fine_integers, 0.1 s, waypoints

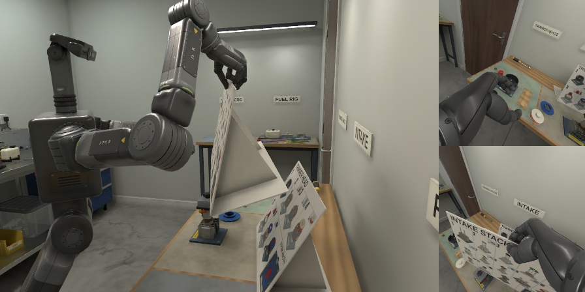R 419 -302 1416, 15 52 -84, 96 -28 -1, 0, tips 15 43 121, 20 55 124, 4 53 123, -10 43 56, -22 42 51. L 465 302 1102, 13 -81 -57, -99 -15 0, 45, tips 15 -17 124, 23 -77 125, 6 -77 125, -10 -41 66, -21 -39 60. Base. Camera 63 -1072 1420, 38 90 -20, 92 -39 -3
41911,-30220,141595,-21836,-16290,-6353,0,1530,4258,12143,1973,5530,12400,391,5287,12261,-1025,4300,5598,-2196,4187,5083,46499,30151,110231,17857,-15334,9320,4470,1532,-1723,12426,2336,-7706,12518,646,-7682,12495,-955,-4055,6619,-2140,-3876,5958,0,0,0

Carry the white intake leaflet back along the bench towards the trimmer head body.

41635,-30744,141638,-21825,-16276,-6382,0,1817,6875,10710,2002,3879,11579,501,4089,11557,-1065,4251,5572,-2155,4187,5075,46299,29760,110422,17883,-15371,9230,4490,1545,-1800,12427,2333,-7710,12515,643,-7687,12491,-957,-4061,6630,-2121,-3869,5953,567,658,24
